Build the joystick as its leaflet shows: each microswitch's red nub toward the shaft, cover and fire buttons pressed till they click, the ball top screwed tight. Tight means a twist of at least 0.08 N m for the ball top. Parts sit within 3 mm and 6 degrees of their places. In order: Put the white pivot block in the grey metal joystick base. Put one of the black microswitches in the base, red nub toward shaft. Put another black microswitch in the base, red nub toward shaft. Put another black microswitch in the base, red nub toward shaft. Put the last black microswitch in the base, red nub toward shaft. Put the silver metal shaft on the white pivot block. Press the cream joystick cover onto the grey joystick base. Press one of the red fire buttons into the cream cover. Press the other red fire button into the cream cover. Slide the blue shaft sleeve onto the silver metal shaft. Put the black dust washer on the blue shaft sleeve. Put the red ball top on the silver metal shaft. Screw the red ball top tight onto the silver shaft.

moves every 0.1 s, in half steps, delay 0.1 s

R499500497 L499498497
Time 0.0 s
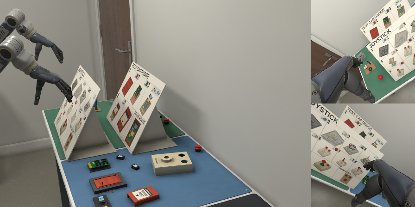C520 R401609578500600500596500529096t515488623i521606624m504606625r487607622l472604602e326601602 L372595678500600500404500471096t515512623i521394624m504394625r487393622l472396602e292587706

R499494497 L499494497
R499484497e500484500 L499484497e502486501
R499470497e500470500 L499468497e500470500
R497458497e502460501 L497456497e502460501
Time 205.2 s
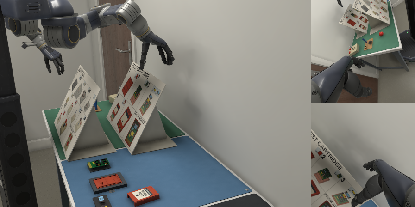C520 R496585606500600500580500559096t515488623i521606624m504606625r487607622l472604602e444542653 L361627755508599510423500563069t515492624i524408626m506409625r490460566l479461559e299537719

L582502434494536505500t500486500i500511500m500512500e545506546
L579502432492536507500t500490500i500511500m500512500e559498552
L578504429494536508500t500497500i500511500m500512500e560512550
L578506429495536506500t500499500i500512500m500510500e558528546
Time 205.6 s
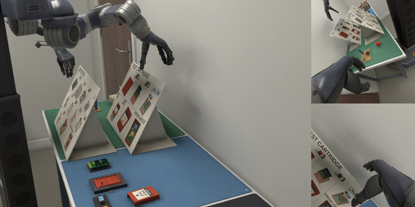C520 R496585606500600500580500559096t515488623i521606624m504606625r487607622l472604602e444542653 L379628740504600503443500582039t515477625i523422626m506424625r490460566l479461559e310539729

L577506428496532505500t500498500i500506500m500505500e566526545
L574508425498528506500t500500499m500501500e578514543
L573512422498516503500t501493498i500503499m500503499r500500499e575510536
L574514421t500498500i500502500m500502500r499500500e564514528
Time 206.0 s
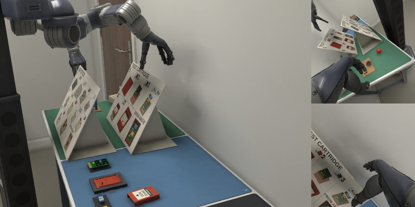C520 R496585606500600500580500559096t515488623i521606624m504606625r487607622l472604602e444542653 L396630724500600500464500593030t515476624i523430626m506431625r490460566l479461559e326542738

L572516421t500494499i500504499m500503499r500500499e565516524
L569520422t501487497i499508498m500506498r500500497l500500498e572518521
L563526430t500499500i500502500m500501500r501500500l500500501e572524517
Re500502500 L554528441501500498500t500505501i500498501m500498501r500500501l500500501e568524513
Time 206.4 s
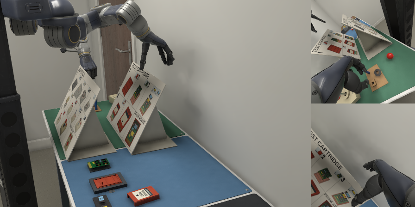C520 R496585606500600500580500559096t515488623i521606624m504606625r487607622l472604602e444543653 L412634707500600499464500593014t516466622i523437624m506436624r490460564l479461558e342546743

L536524459e550522507
L520520477e530516503
L508516489t500502501
L502512494
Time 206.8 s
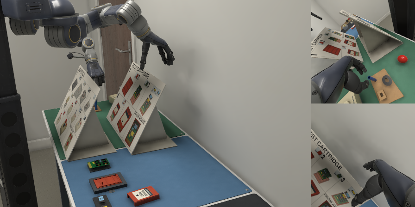C520 R496585606500600500580500559096t515488623i521606624m504606625r487607622l472604602e444542653 L419640700500600500464500593025t515473624i523433625m506433625r490460566l479461560e350550744

hold
hold
hold
hold
hold
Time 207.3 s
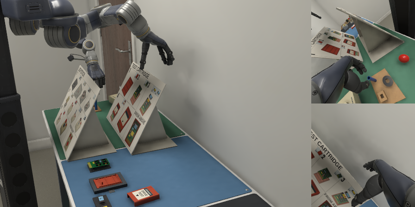C520 R496585606500600500580500559096t515488623i521606624m504606625r487607622l472604602e444542653 L419641699500600500464500593026t515474625i523433625m506433625r490460566l479461560e350550744

hold
L500514497
L500528497
L498532499
L500530500
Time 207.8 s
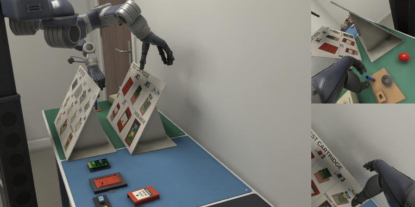C520 R496585606500600500580500559096t515488623i521606624m504606625r487607622l472604602e444542653 L419646699500600500464500593026t515474625i523433625m506433625r490460566l479461560e350554744

L500528497e511520498
L498524496e511516498
L500514497e506510499
Le506506499
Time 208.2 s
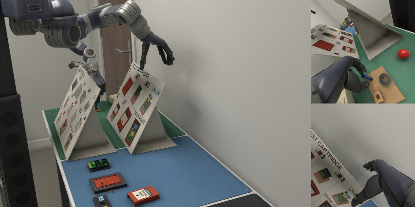C520 R496585606500600500580500559096t515488623i521606624m504606625r487607622l472604602e444542653 L419651699500600500464500593026t515474625i523433625m506433625r490460566l479461560e352558743

hold
L498498499t500495500i500504500m500504500
Lt500494500i500505500
Lt500494500i500505500m500505500
Lt500495500i500506500m500505500
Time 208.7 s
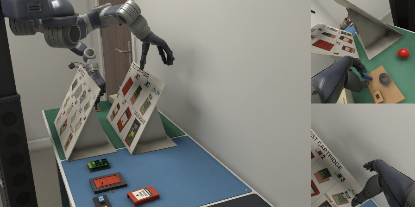C520 R496585606500600500580500559096t515488623i521606624m504606625r487607622l472604602e444542653 L419651700500600500464500593020t515470625i523436626m506436625r490460566l479461560e351558743

Lt500495500i500505500m500505500
Lt500495500i500506500m500505500
Lt500495500i500506500m500505500
Lt500500499i500501499m500502500
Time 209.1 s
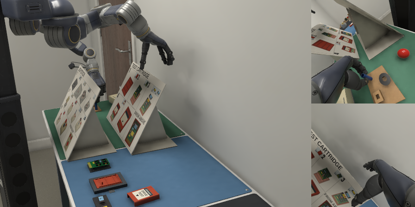C520 R496585606500600500580500559096t515488623i521606624m504606625r487607622l472604602e444542653 L419651700500600500464500593008t515465625i524442626m506442625r490460566l479461560e351558743

Lt500494498i500503499m500501499r500500499l500500499
Lt501490496i499503498m500502498r500500497l501500497
Lt501490497
Lt501492498i499504499m500503499r500500497
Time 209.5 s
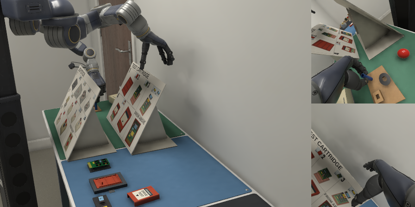C520 R496585606500600500580500559096t515488623i521606624m504606625r487607622l472604602e444542653 L419651700500600500464500593006t515464624i524443626m507442625r490460564l479461558e351558743

Lr500500497l500500498
Li499505498l500500498
Lm499504498r500500497l500500498
L500496497l501499498
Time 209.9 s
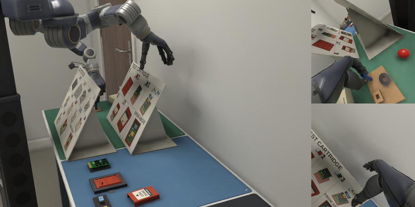C520 R496585606500600500580500559096t515488623i521606624m504606625r487607622l472604602e444542653 L419651700500600500464500593006t515463624i524443626m507442625r490460561l479461555e351558743

L500480497
L501464498t502493498i499504499r500499498l500499498
L508454503500498500500e500468503
L518450509500496500500
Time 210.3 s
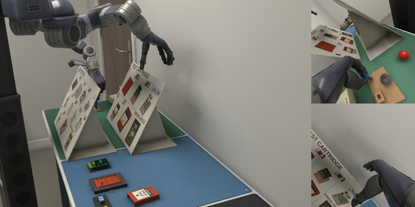C520 R496585606500600500580500559096t515488623i521606624m504606625r487607622l472604602e444543653 L420646700500600500464500593006t514463624i524443625m506443625r490460559l479460553e351553744

L542446521498492499500r499499499l500499499
L558442533496488499500e520482500
L565442546496486499500e527484500
L569446552498486499500e536488499
